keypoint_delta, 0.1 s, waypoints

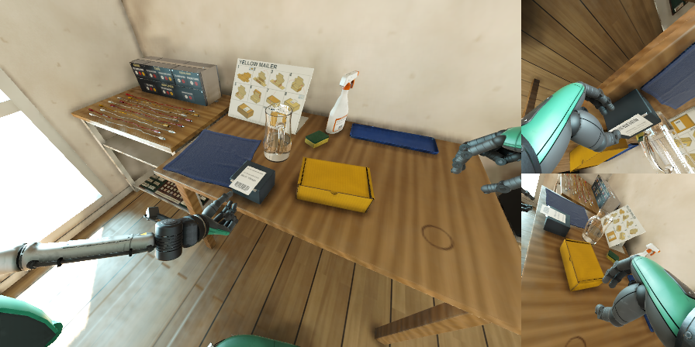R 403 270 257, -10 98 18, -51 -21 83, 38, tips 15 21 124, 24 73 125, 6 73 125, -10 40 66, -21 39 60. L -103 461 356, 52 0 86, -1 -100 0, 34, tips 15 -22 125, 23 -71 125, 6 -71 125, -10 -40 66, -21 -39 60. Base. Head 11 37. Camera 1288, -2 70 71, 100 3 0

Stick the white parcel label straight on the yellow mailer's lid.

R500500498499499506503500499t500500500i500500500m501500500r500500500l500500500 L503500504498496501498505500t500500500i500500500m500500501r500500500l500500500 B500500500
